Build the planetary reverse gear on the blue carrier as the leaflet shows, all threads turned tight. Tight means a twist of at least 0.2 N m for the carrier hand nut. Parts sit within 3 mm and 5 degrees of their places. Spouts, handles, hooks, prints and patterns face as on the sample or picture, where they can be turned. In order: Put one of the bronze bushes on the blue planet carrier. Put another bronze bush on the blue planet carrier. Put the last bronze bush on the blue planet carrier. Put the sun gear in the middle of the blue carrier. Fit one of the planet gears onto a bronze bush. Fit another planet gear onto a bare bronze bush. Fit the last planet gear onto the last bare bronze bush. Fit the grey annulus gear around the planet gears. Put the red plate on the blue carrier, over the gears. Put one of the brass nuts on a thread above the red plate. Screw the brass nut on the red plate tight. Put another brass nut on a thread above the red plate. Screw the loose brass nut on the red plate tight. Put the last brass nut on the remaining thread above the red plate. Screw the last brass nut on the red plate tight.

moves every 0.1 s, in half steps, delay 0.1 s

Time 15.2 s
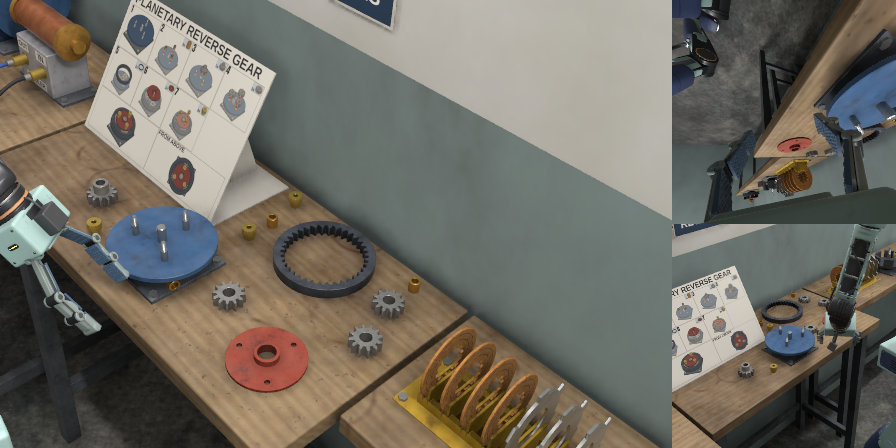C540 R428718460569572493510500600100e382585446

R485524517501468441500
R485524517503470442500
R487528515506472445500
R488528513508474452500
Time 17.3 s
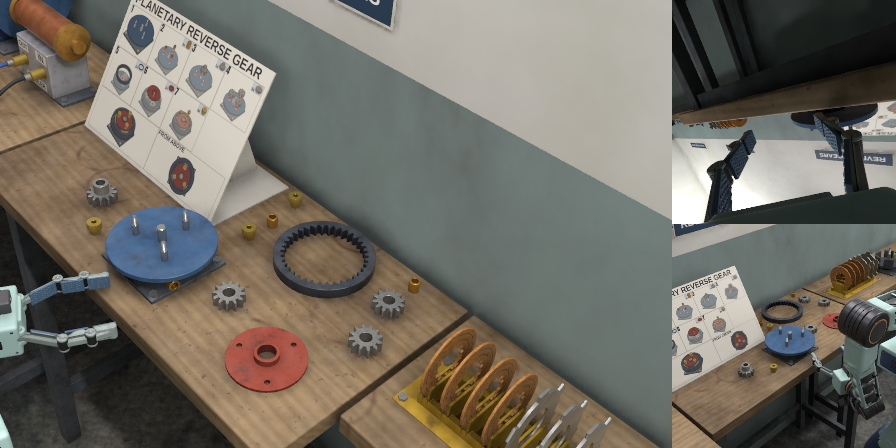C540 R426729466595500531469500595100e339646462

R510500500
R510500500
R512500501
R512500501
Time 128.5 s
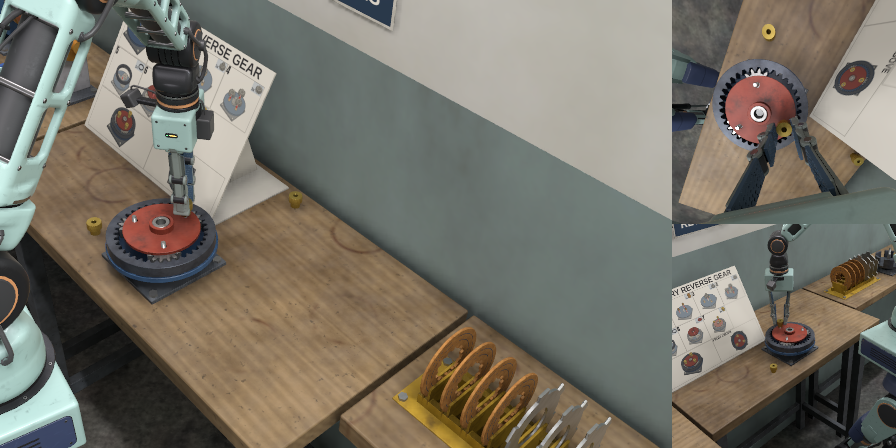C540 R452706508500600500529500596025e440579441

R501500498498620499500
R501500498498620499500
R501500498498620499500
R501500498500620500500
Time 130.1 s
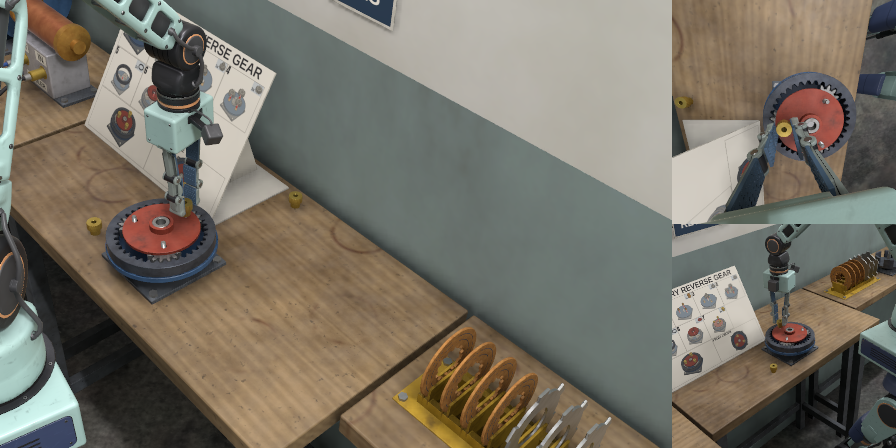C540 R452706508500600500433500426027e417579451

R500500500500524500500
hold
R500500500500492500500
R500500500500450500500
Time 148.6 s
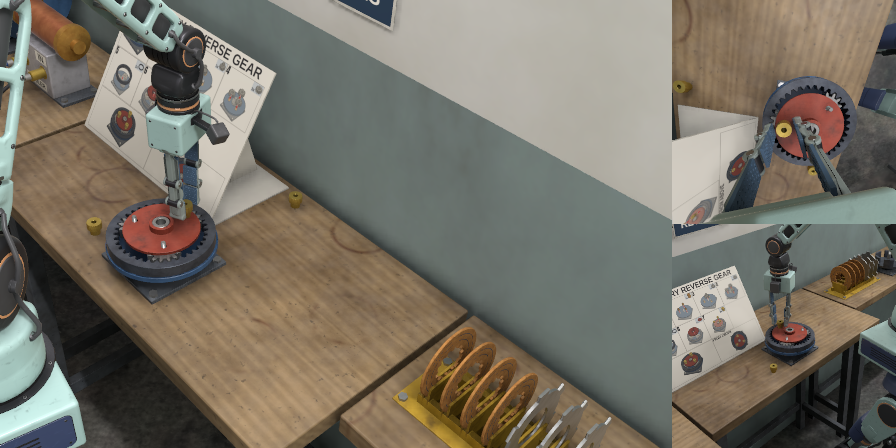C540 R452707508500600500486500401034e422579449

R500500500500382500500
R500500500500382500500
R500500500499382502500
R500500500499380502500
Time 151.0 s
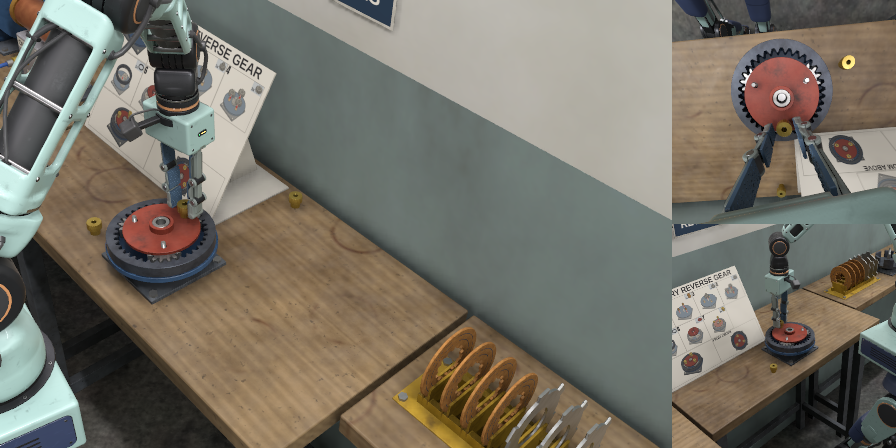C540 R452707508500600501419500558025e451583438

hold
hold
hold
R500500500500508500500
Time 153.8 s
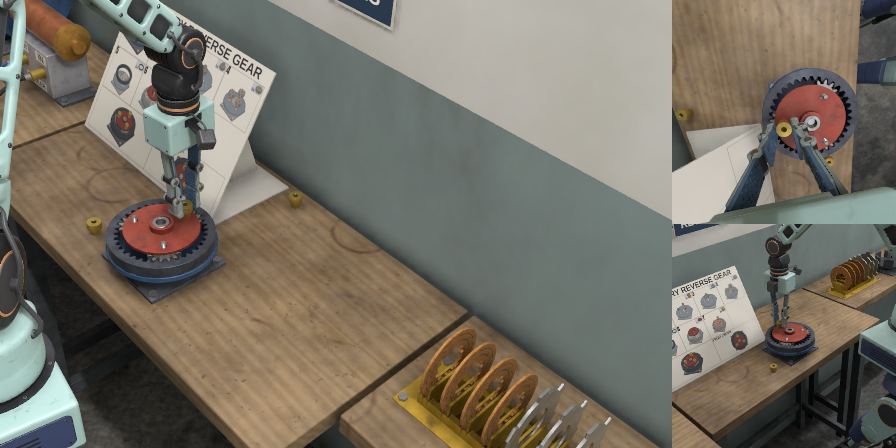C540 R452707508500600500423500436025e415580452

R501500498500618500500
R501500498500620500500
R501500498498620499500
R502502501498612499510e448522526
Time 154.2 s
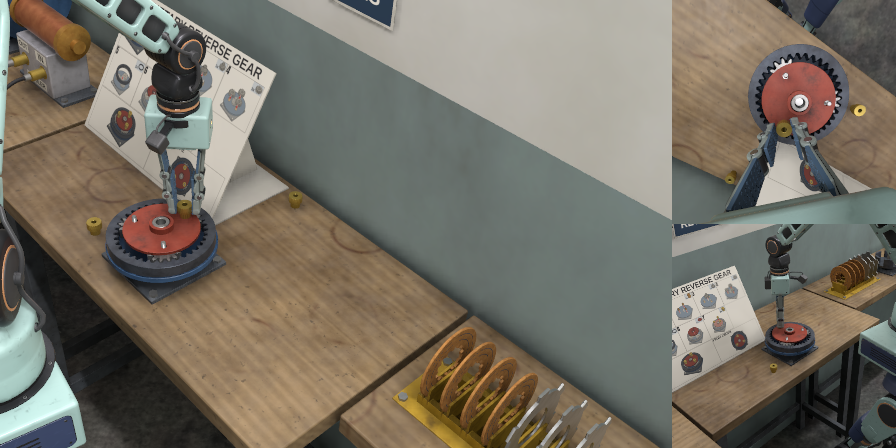C540 R452707508500600500402500519026e408582455

R502502501500572500508
R502500501500528500500
Re489504504
R500500500498492499500
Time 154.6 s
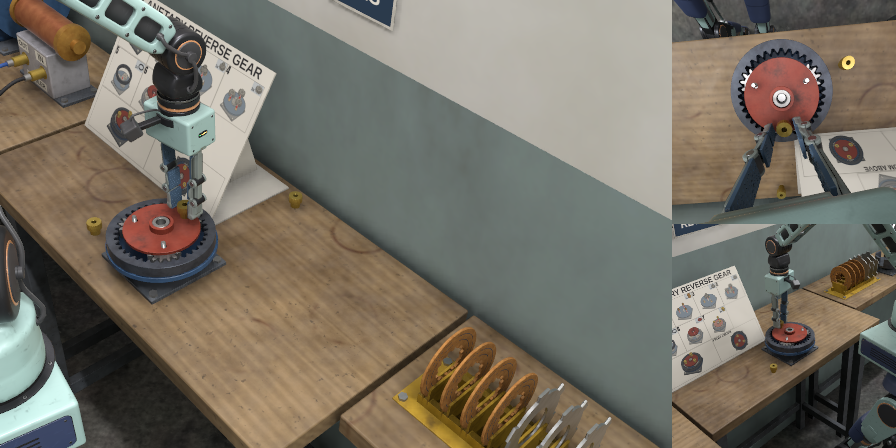C540 R452707508500600500419499559034e403584458

R497494500500450500500
R500486500500404500500
R501482498500384500500
R499486502500382500479
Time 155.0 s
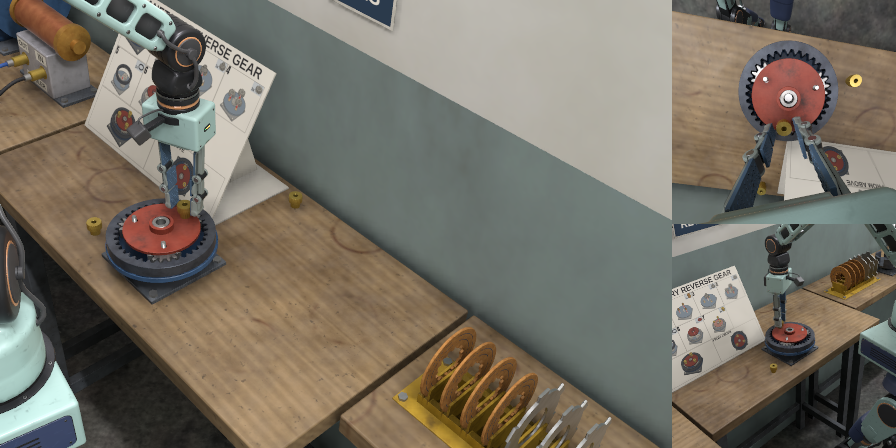C540 R452705508500600500401500515034e407581454

R500494503500380500500
R502498501500380500500
R500500500502380501500
R498500499500382500500
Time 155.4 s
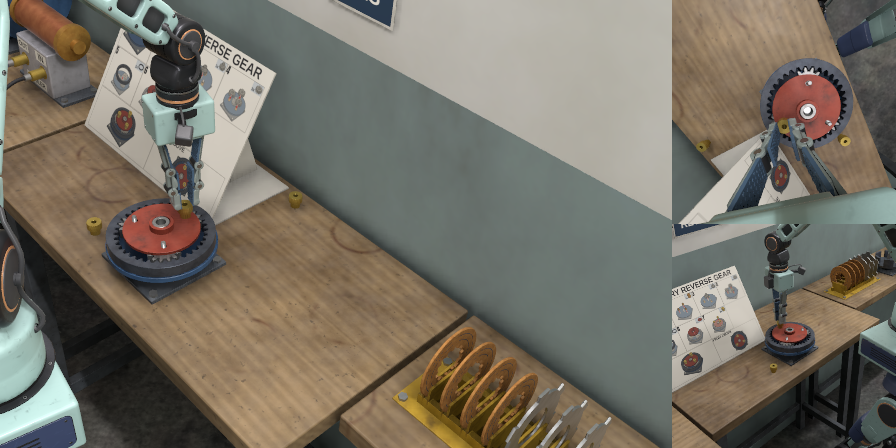C540 R452704508500600500427500432013e415579451

R500502500500382500500
R500504500499390502500
R501504498499432502500
R500500500500476500500
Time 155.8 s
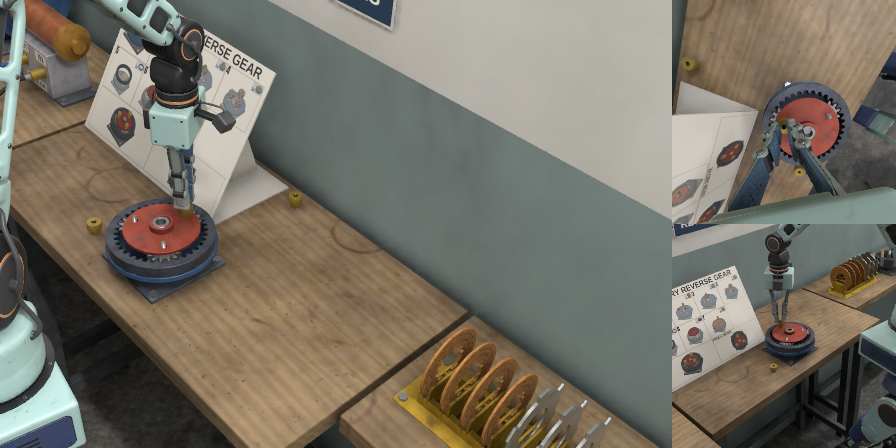C540 R452705508500600500500500400013e420578449

hold
hold
R501502498500504500500
R500506500500514500500
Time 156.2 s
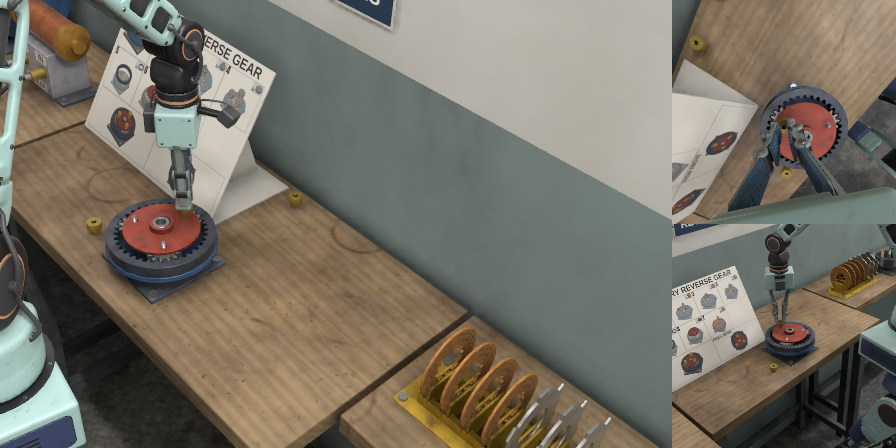C540 R452705508500600500505500400013e420578449

R500512500500530500500
R500518500500556500500
R500522500500582500500
R500526500499594502500
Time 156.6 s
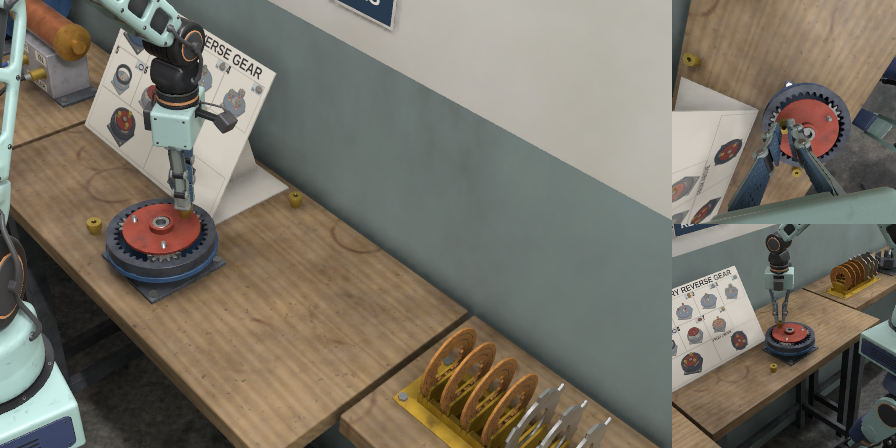C540 R452705508500600501474501403013e418579450

R499526502497594500500
R498528503498594499500
R496528502500594500500
R496528505500594500500
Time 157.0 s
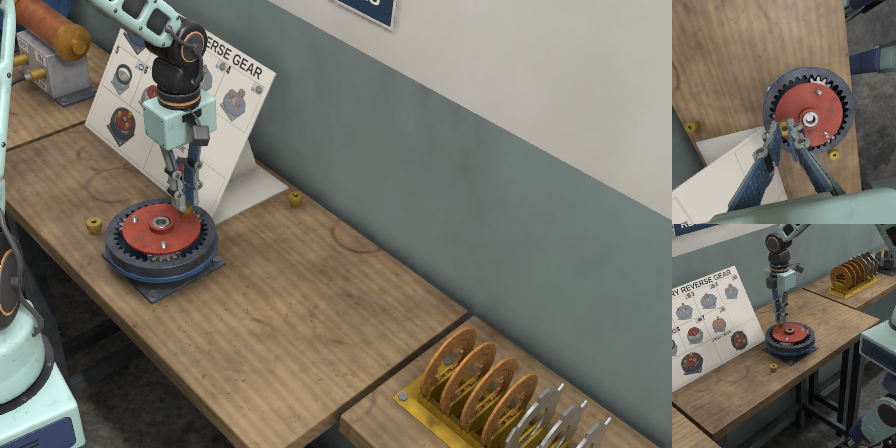C540 R452705507500600500418500442012e413580452

R496526505498596499500
R496526505498594499500
R498526506501564498500
R499526504501528498500
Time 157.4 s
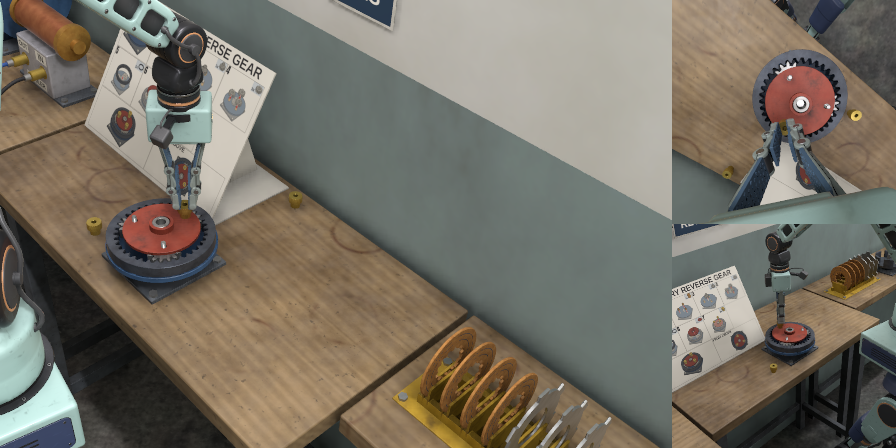C540 R452705507499600500400499504012e408581454

hold
R499526504498502499500
hold
R502502504500500500500
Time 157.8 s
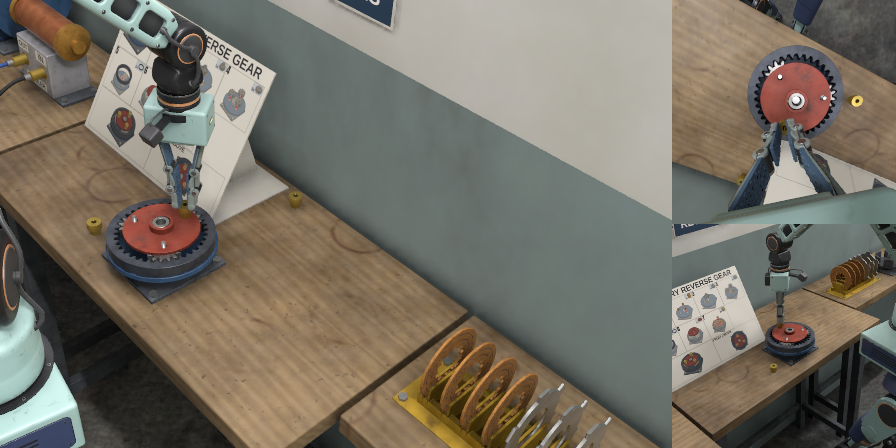C540 R452705507499600501401499510012e408582454

R500502503498500499500
R499502502500502497500
hold
R497502500500498500500
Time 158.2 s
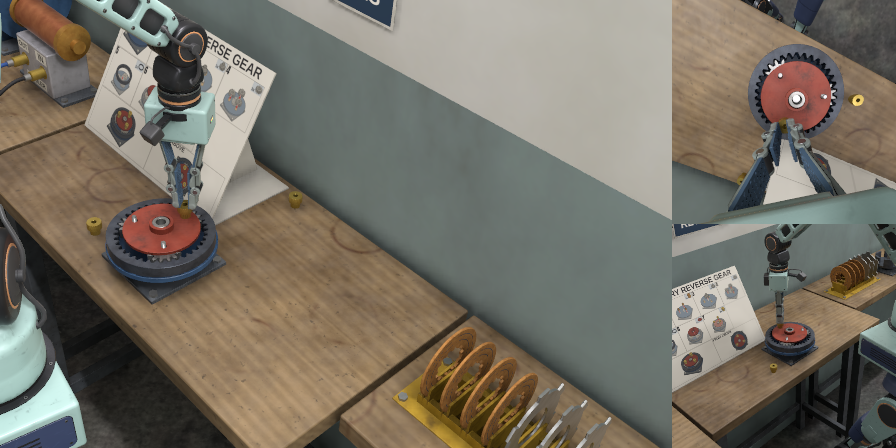C540 R452705508500600500401500510013e408581454

R500502500500460500500
R500502500500412500500
R501502498500386500500
R501502498500380500500
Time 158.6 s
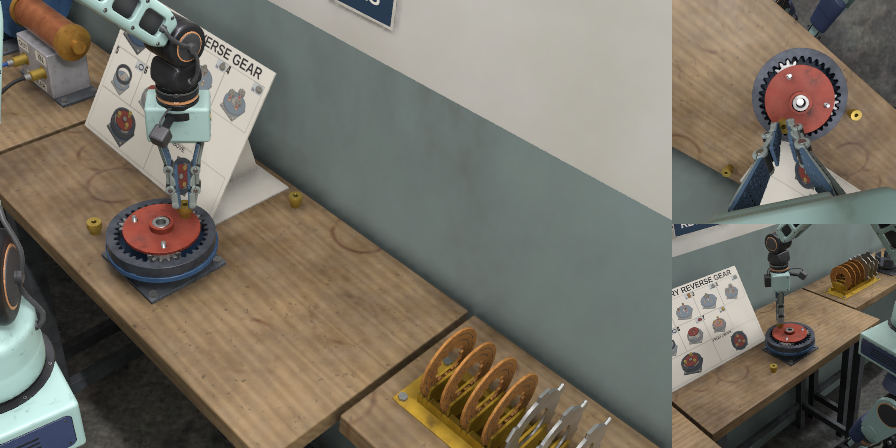C540 R452705508500600500405500468013e412580452

R500502500500380500500
R499502502500380500500
R499502502499382502500
R500502500499382502500
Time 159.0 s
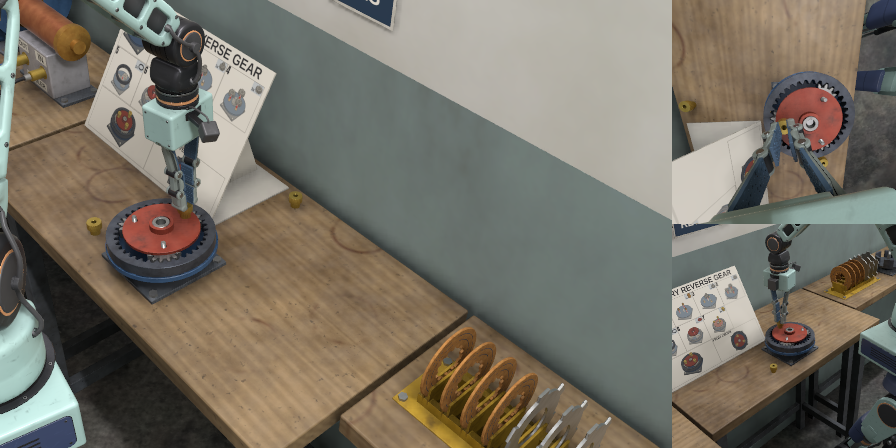C540 R452705508501600500466500406013e418578449

R500502500500380500500
R500502500500380500500
R500502500499382502500
R500502500499382502500
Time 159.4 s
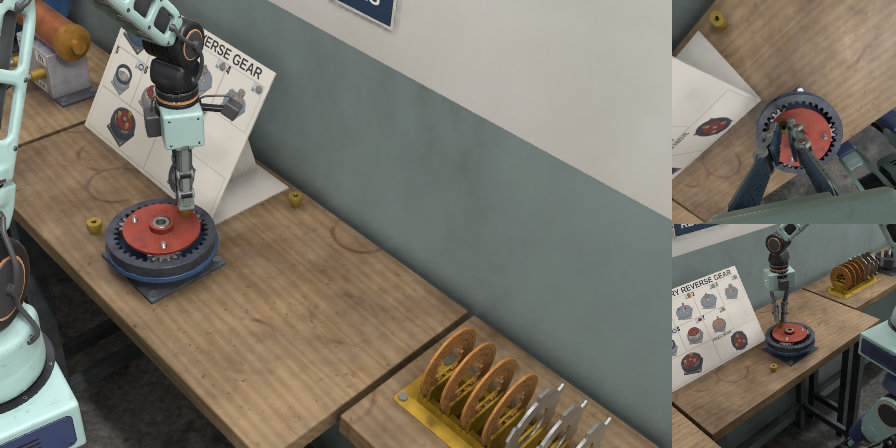C540 R452705508500600500552500415013e424578447

R500502500500380500500
R500502500500380500500
R500504500500382500500
R500506500500384500500e518502496
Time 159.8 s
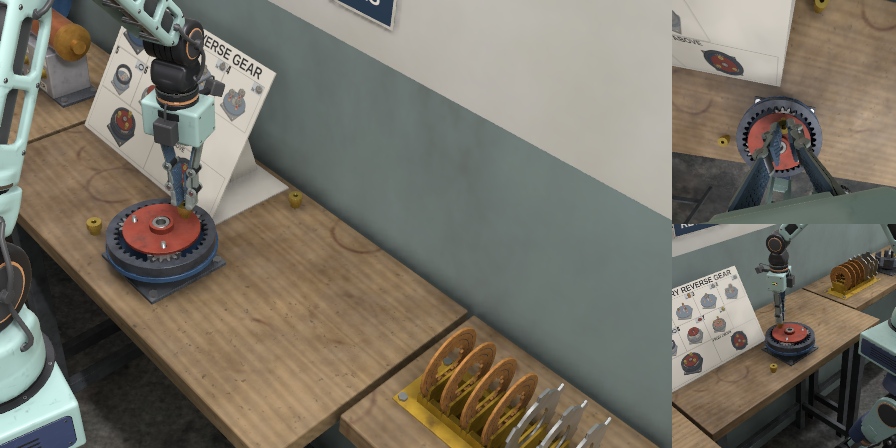C540 R452705508500600500599500488013e430578444

R501506498500420500500
R501506498498470499500
R501506498498494499500
hold
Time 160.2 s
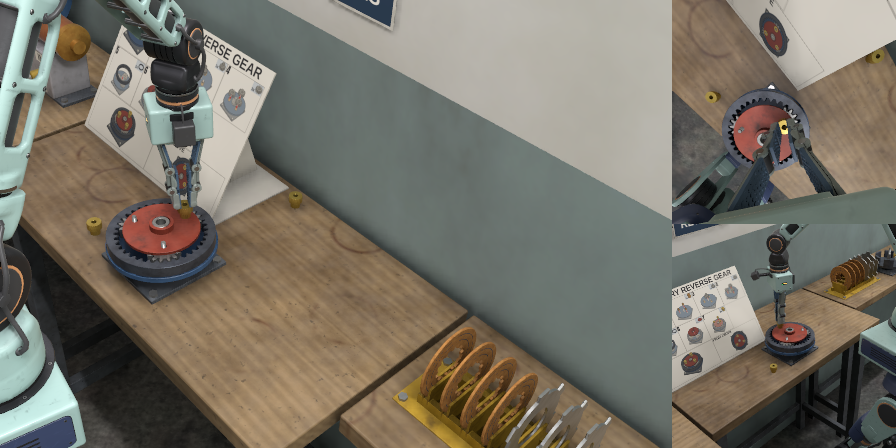C540 R452705508500600500594499534013e431578444

hold
R501510498500512500500
R501516498500528500500
R501522498499554502500
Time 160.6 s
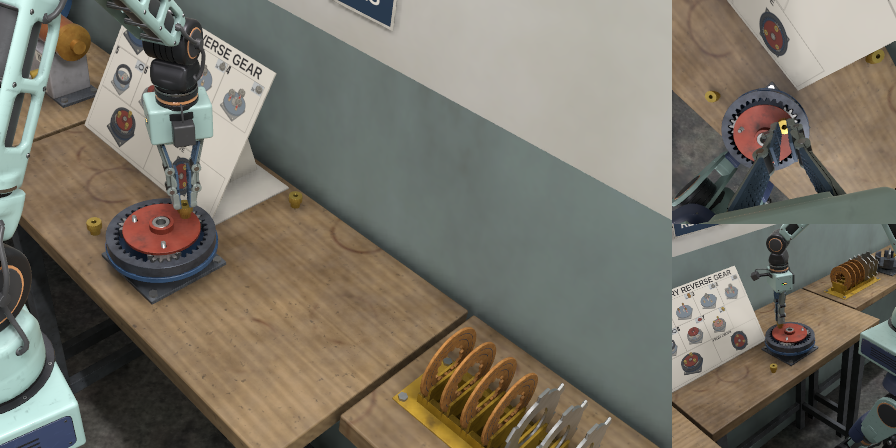C540 R452705508500600501597499526013e431578444

R503524500499578502500
R500526500497592500500
R500526500498598499500
R500526500498598499500
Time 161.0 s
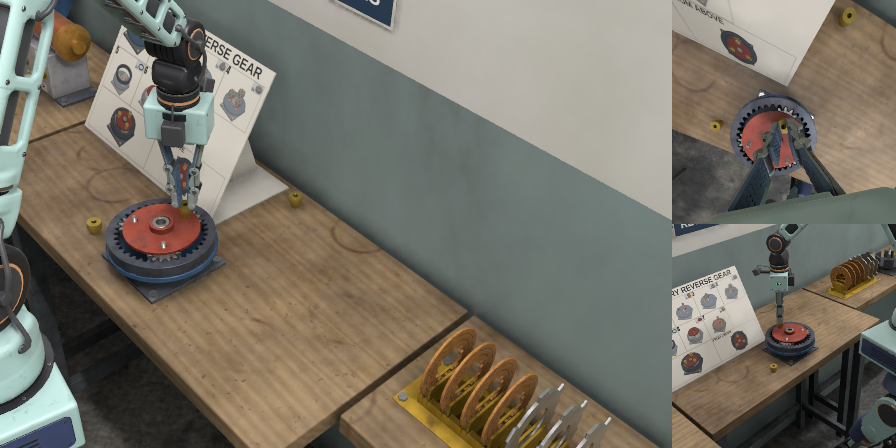C540 R452705508500600500597500475013e427578446

R500528500500598500500
R503528500500598500500
R500528500497598500500
R499528502497598500500
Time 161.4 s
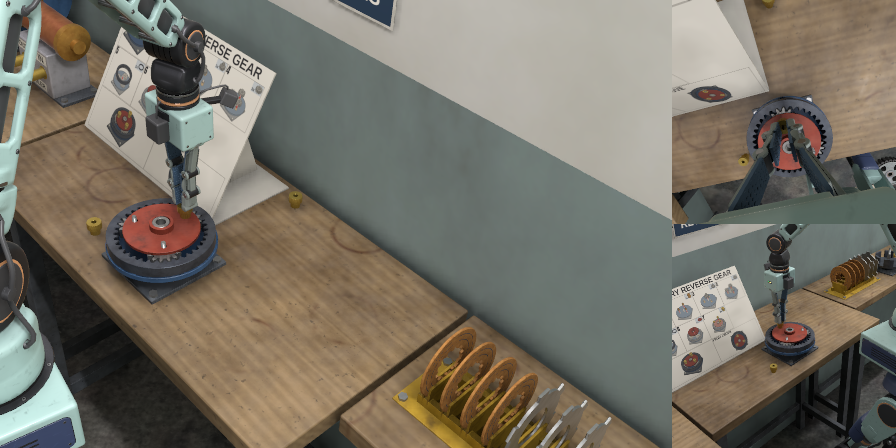C540 R452705508500600500549501413012e423578448

R500526500498596499500
R500528500500596500500
R501528498500598500500
R500528500499598502500
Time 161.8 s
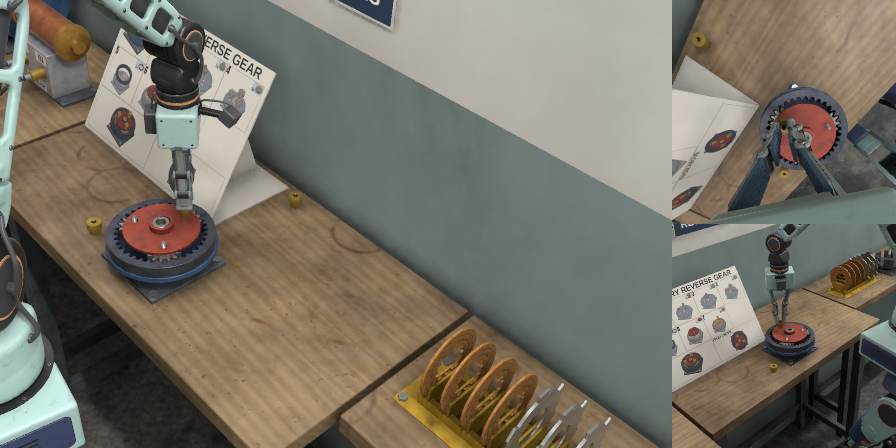C540 R452705508500600501492501400013e419579449

R499528502497598500500
R497530500497596500500
R497528500500596500500
R497528500500598500500
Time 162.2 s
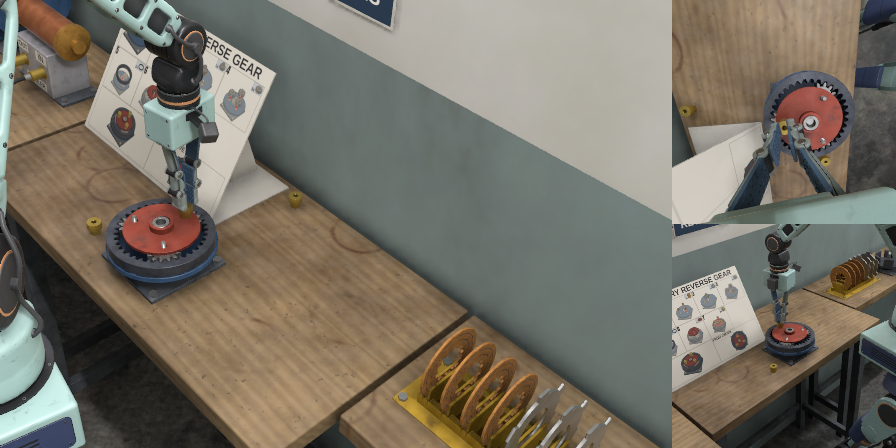C540 R452705508500600500430500429012e414580452

R499528502500598500500
R499526502500590500500
R499526502498558499500
R498526503498524499500
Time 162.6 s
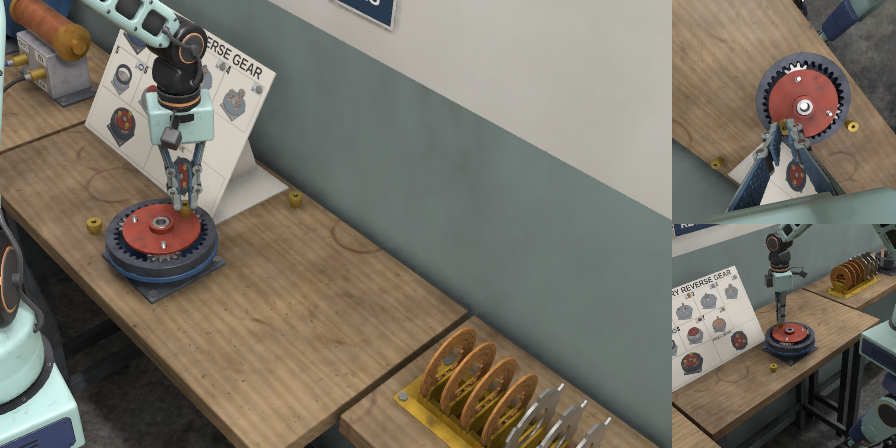C540 R452705507499600501401500485012e410581454

hold
hold
R499502504
R494498505498500499532
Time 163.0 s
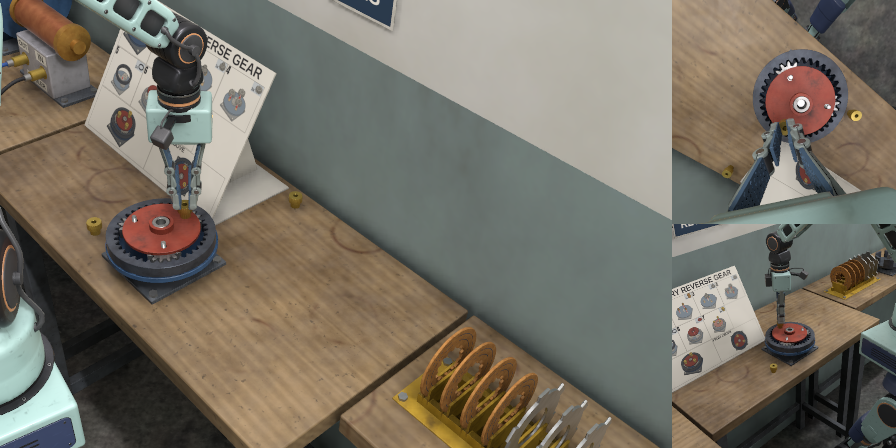C540 R452705507500600500401500490012e409581453

R474486508501480498500
R451472509501456498500
R430476513500426500500
R417490515500402500500
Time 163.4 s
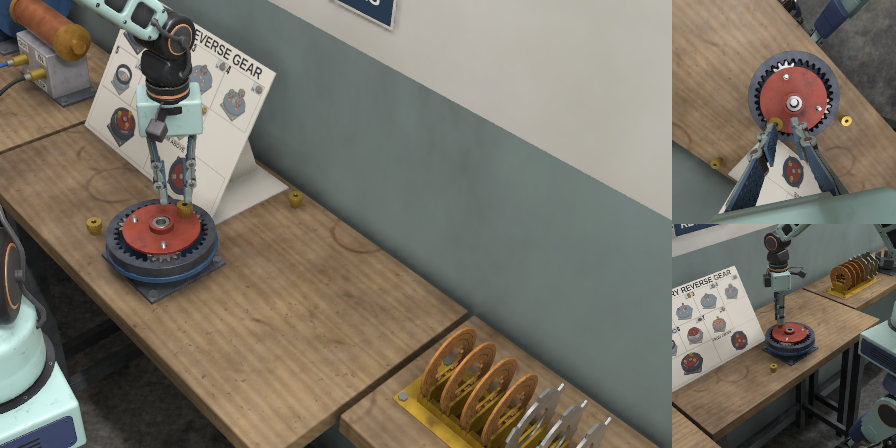C540 R445701509500600500406500467038e407578449

R413500517500390500500
R411504516500388500500
R413512517499388502500
R415522517499390502500
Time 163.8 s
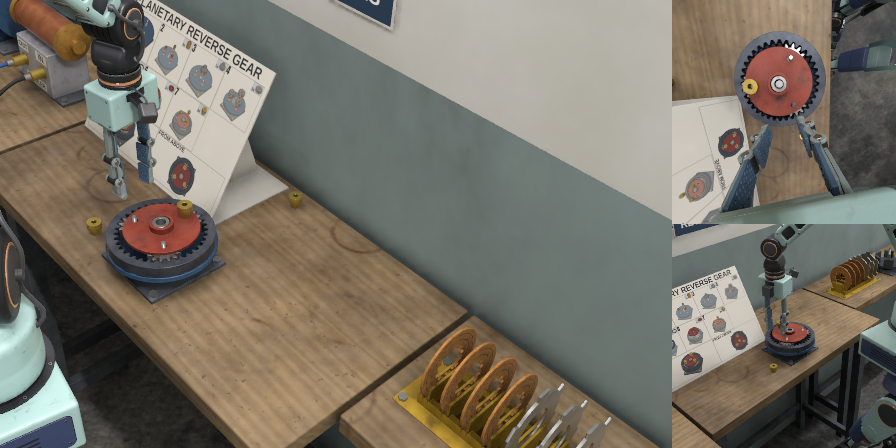C540 R425701512501600500461500408044e406577446

R429538515499394502500
R446554510500400503500
R469560505500426503500
R487556500502454501500
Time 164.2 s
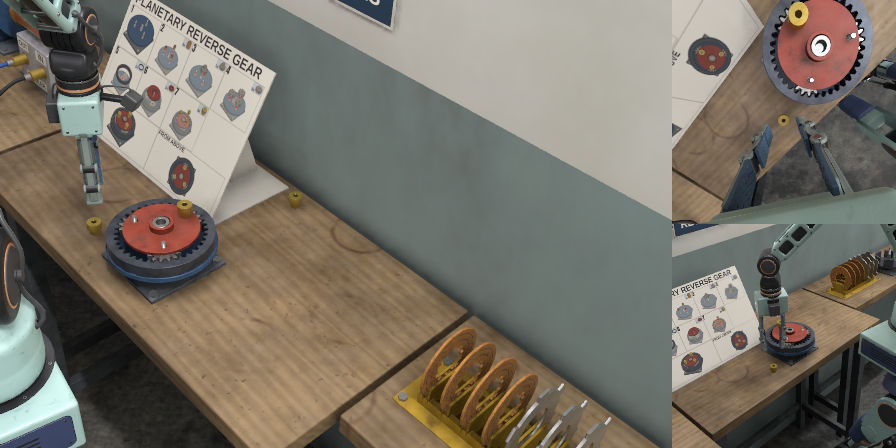C540 R411710515500600500536500407044e406580453

R497540500502480501500
R500524500500494500500
R503512500
hold
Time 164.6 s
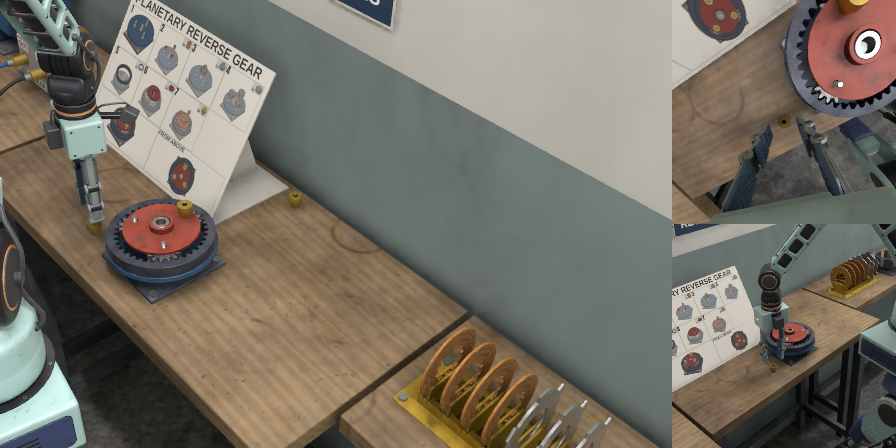C540 R410718515500600500549500413044e406583456

hold
hold
R500512500
R498524499
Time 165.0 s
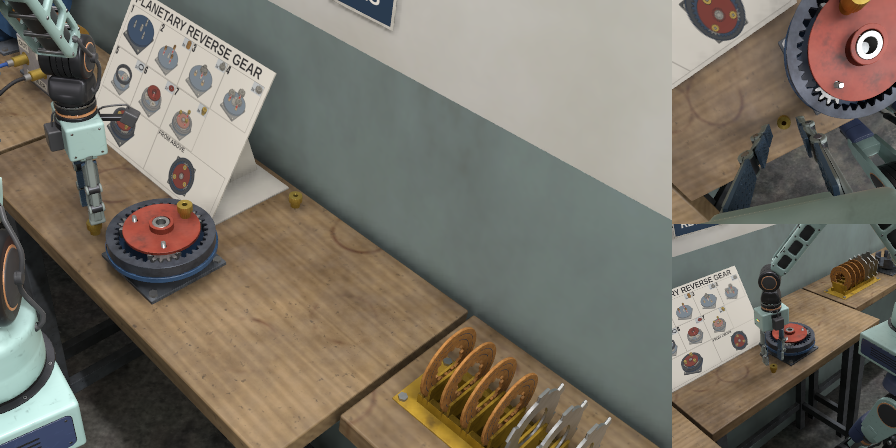C540 R411718515500600500549500413044e406583457

R498530499
R500528500
R500522500
R500516500502500501471
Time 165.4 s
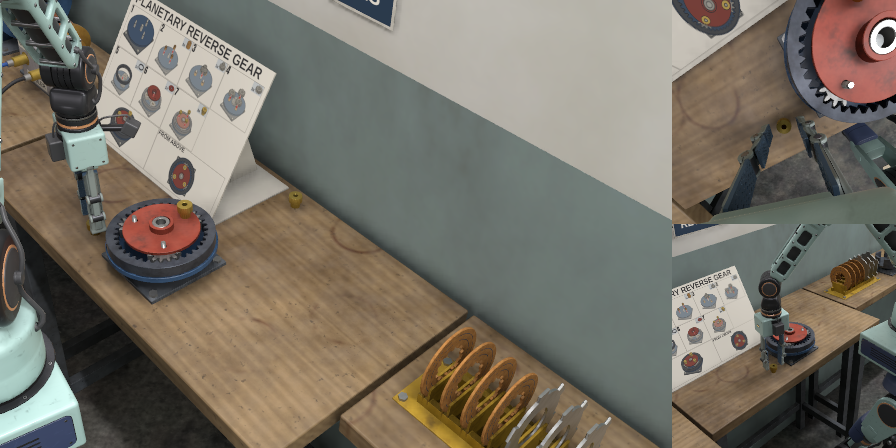C540 R411724515500600500549500413044e406586460

hold
R500502500500500500500
hold
hold
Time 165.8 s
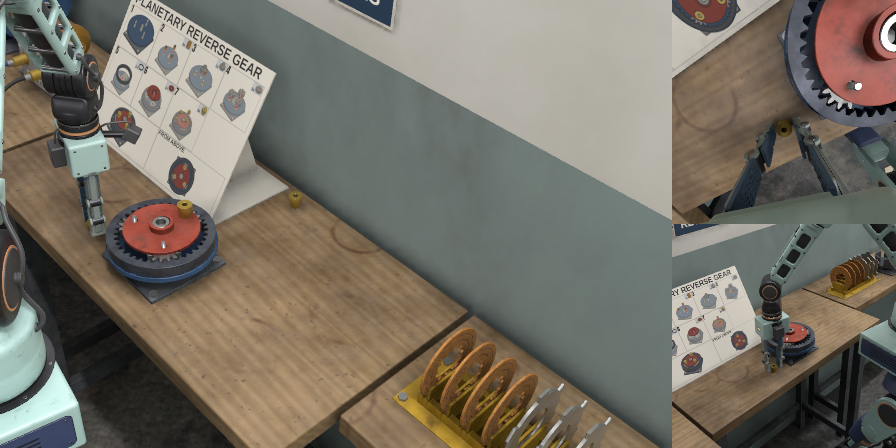C540 R411726515500600500549500413025e407586461

hold
R498498499
R498490499
R500476500500498500500
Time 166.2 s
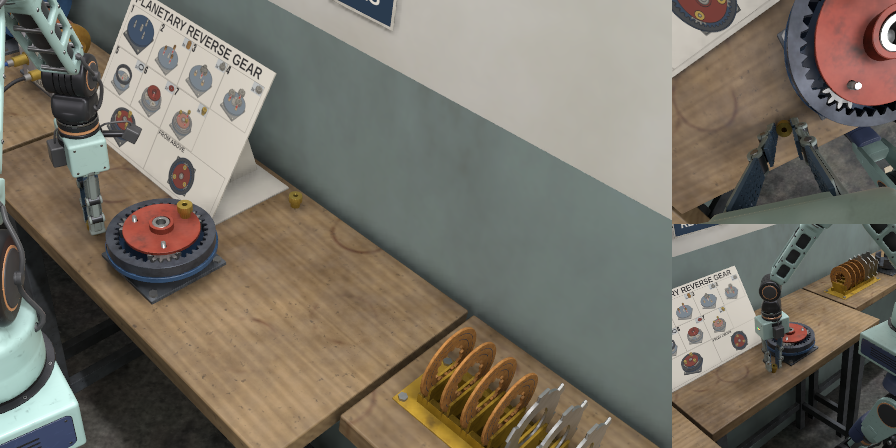C540 R410725515500600500549500413025e406586460

R503454500500490500500
R503438500500476500500
R501442498500440500500
R503456500500406500500
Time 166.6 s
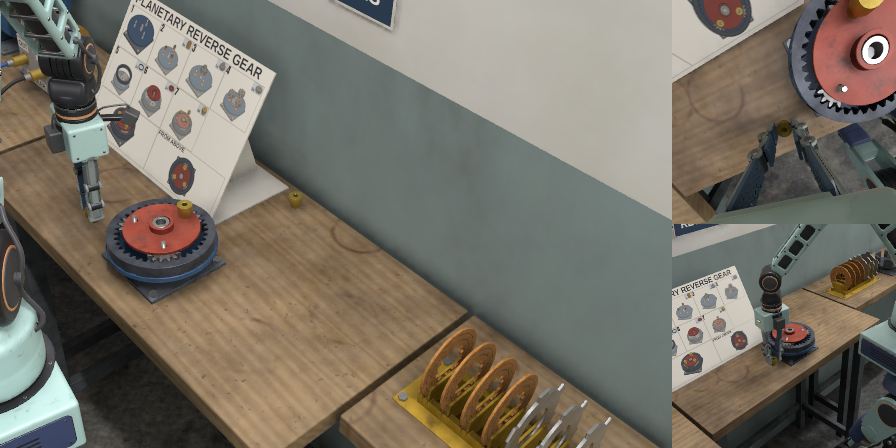C540 R411715515500600501561501421025e409581453

R506464499497392500500
R507466498497386500500e524488481
R508468496500386500500
R509470494500386500500
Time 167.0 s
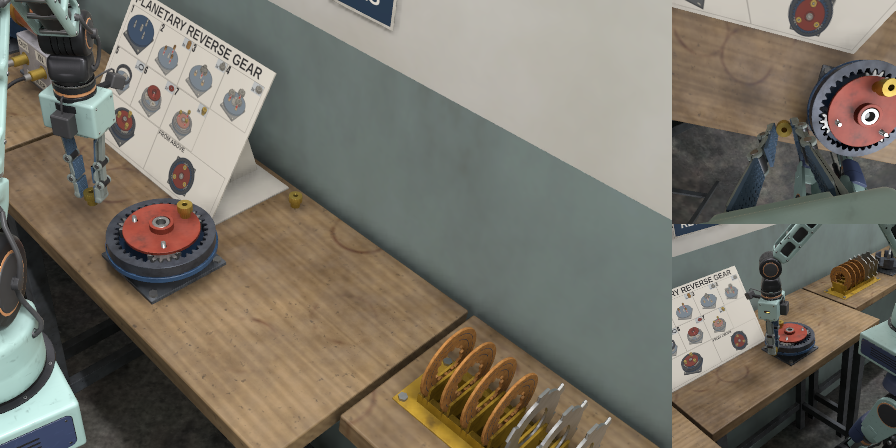C540 R412707514500600500600500491025e415578448

R513470492500388500500
R516472492499388502500
R518474489500386500500
R521478488500386500500
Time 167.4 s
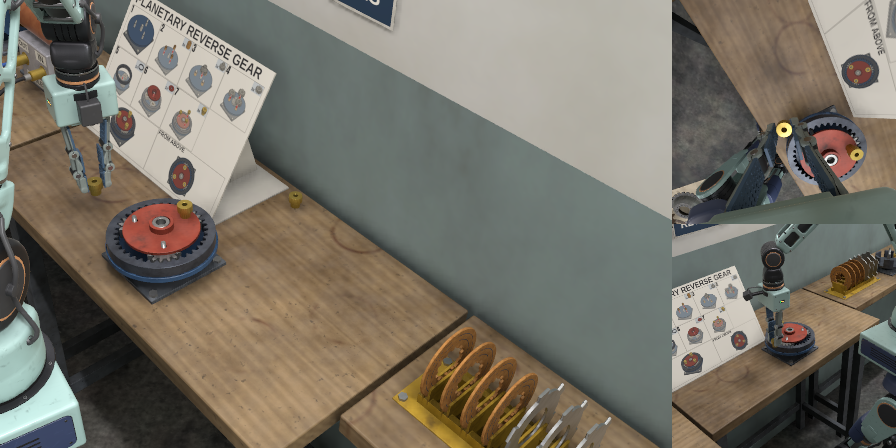C540 R416700512500600500565500576025e421575443

R523484485500388500500
R526488485500386500500
R526490485500388500500
R527494483498388499500
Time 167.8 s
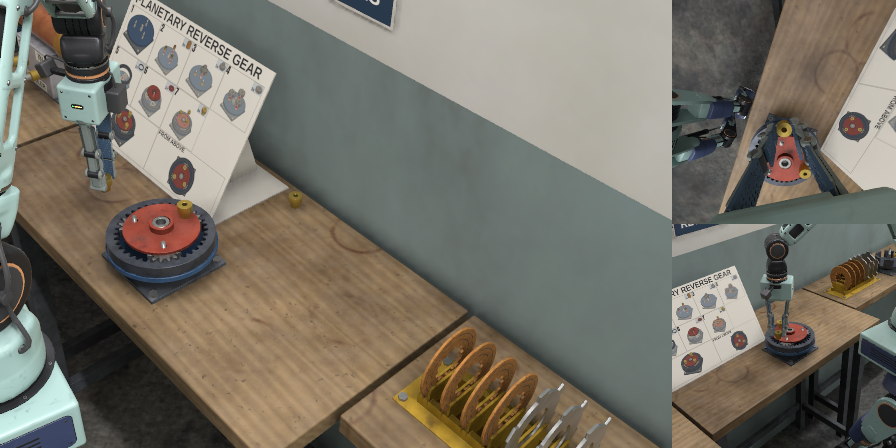C540 R420697509500600501496499600025e427574438

R527498483498386499500
R529502484500388500500
R529506484499388502500
R526510485499390502500e526504492
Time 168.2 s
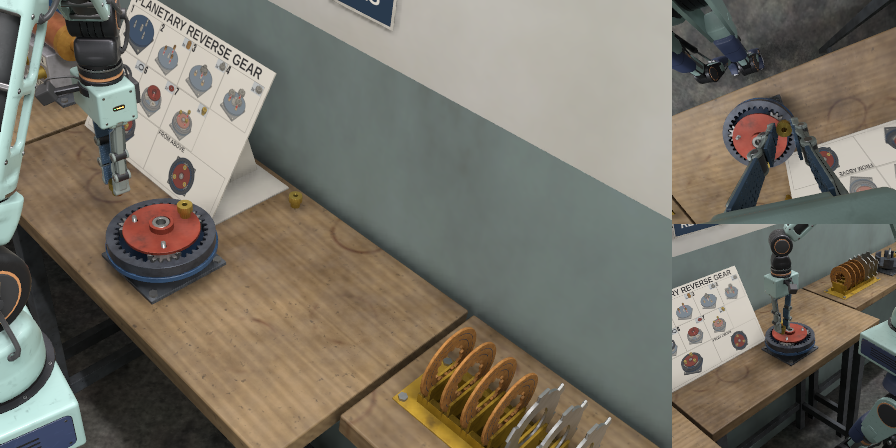C540 R427697506500600500422500563025e433574435

R525520486500404500500e528506496
R520528487500422500500e543514499
R512526494500456500500e542516504
R504520498500484500500e526512505
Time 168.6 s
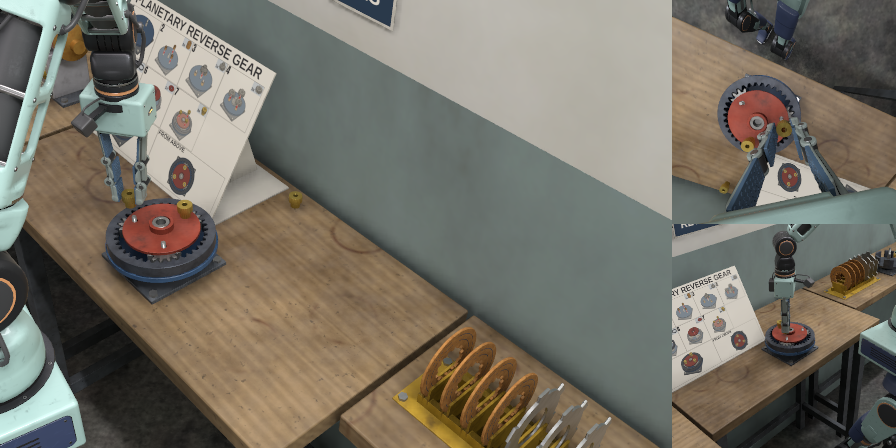C540 R431702503500600500400500503025e441577435

hold
R500502500
hold
hold
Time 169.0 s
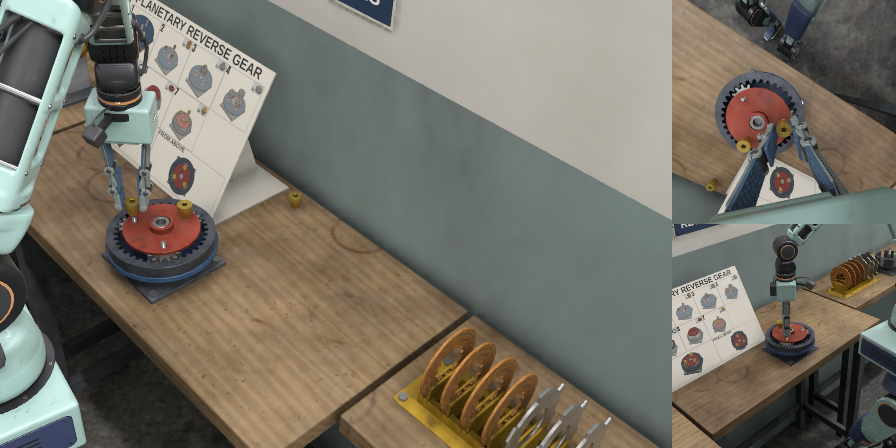C540 R432703503500600500400500500025e442578436

hold
R501502498
R502504497e511502498
R501506498e516506499
R500506500e514506501
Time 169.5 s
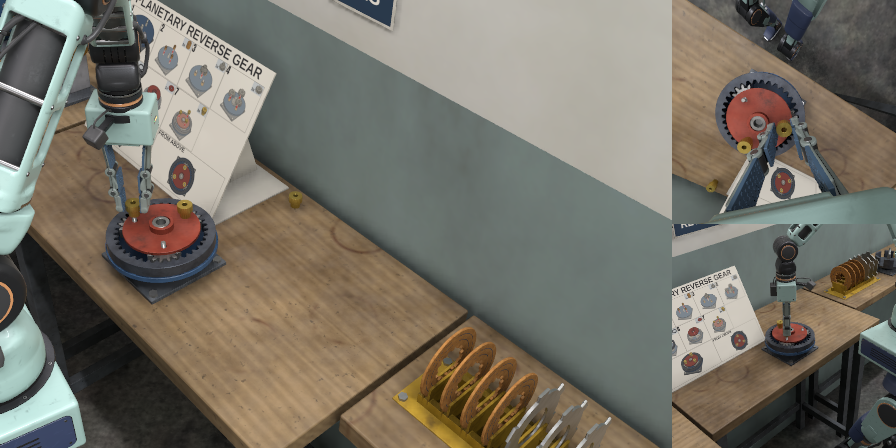C540 R432705503500600500400500500025e444578436

R500506500e514506501
R498506499e514506501
R500506500e514506501
R500506500e512506501
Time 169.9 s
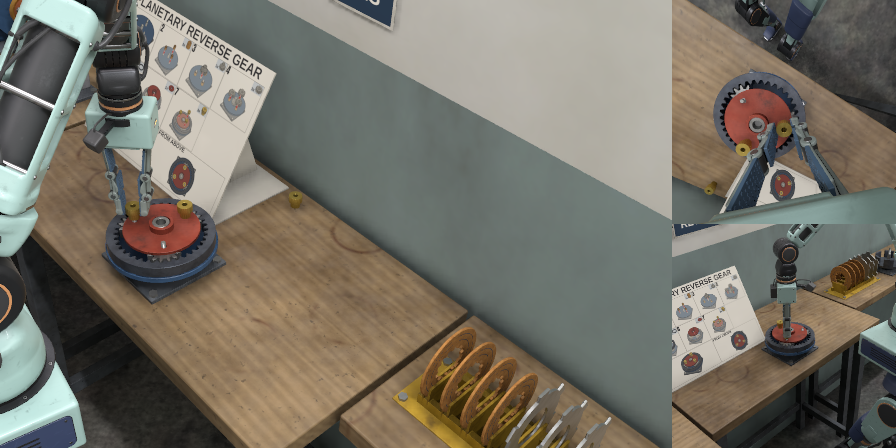C540 R432706503500600500400500500025e447580436

R500504500e507504500
R502506501
hold
R500500500
